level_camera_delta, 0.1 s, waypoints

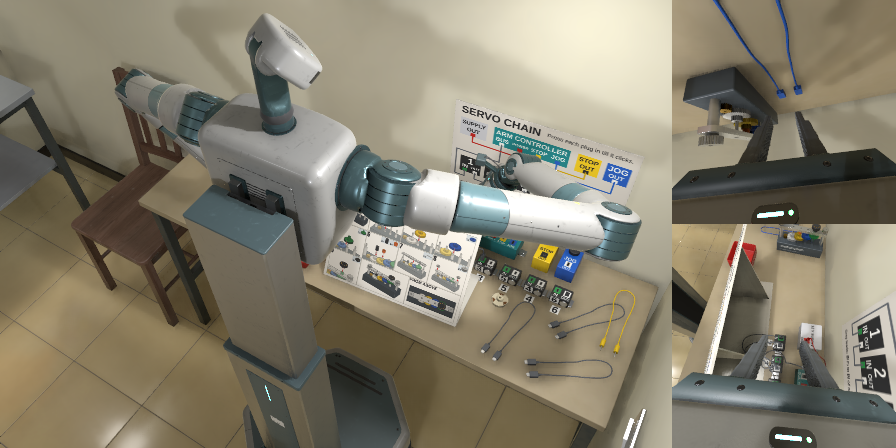R 247 1309 1185, -48 82 31, 54 -1 84, 59. L -295 1456 1533, 53 59 60, -75 0 66, 42. Base. Camera 1528, -6 75 66, 100 8 0

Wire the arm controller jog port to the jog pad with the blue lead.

R500500500500501501500 L500528500502501498500 B500499500
